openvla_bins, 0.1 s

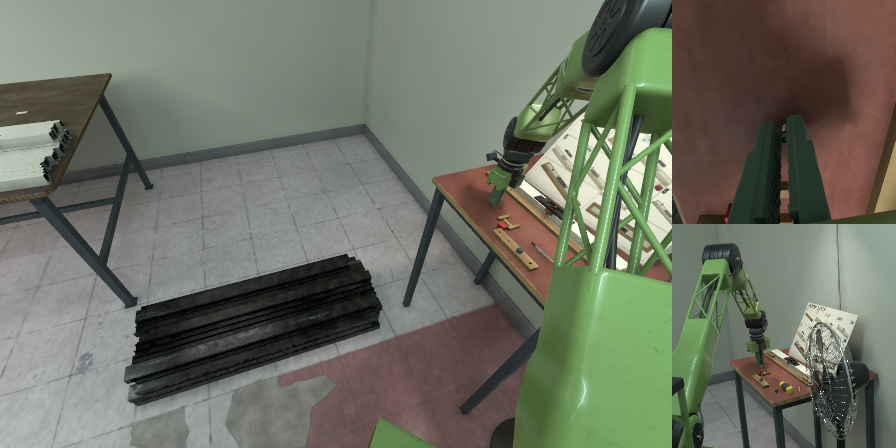R 511 -68 1002, 0 70 71, 85 -38 37, 8. Camera 1519, 0 -71 -71

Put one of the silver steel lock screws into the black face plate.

128 126 126 128 128 128 1
